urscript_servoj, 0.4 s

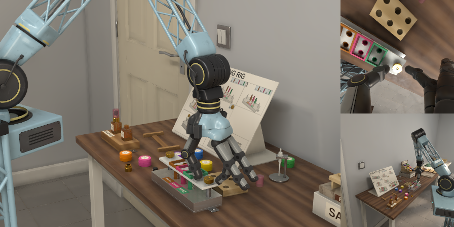R joints 27 39 -47 117 44 42 -17, 319 -521 895, 1 -2 -100, 11 -99 2, 40, tips 0 -32 176, 30 115 166, 0 31 178, -30 117 164. Torso joints 482. Base. Camera -732 -1222 1452, 75 59 -30, 62 -79 0
servoj([0.4630, 0.6880, -0.8181, 2.0365, 0.7654, 0.7277, -0.3027])
rq_move(189)
set_thumb([0.000, -0.032, 0.176])
set_index([0.030, 0.115, 0.166])
set_middle([0.000, 0.031, 0.178])
set_ring([-0.030, 0.117, 0.164])
set_torso([0.482])
set_base([0.000, 0.000, 0.0000])

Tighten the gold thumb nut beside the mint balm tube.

servoj([0.3938, 0.6277, -0.9097, 2.0210, 0.6925, 0.8086, -0.2468])
rq_move(155)
set_thumb([0.000, -0.043, 0.176])
set_index([0.030, 0.124, 0.158])
set_middle([0.000, 0.041, 0.178])
set_ring([-0.030, 0.123, 0.159])
set_torso([0.481])
set_base([0.000, 0.000, -0.0002])
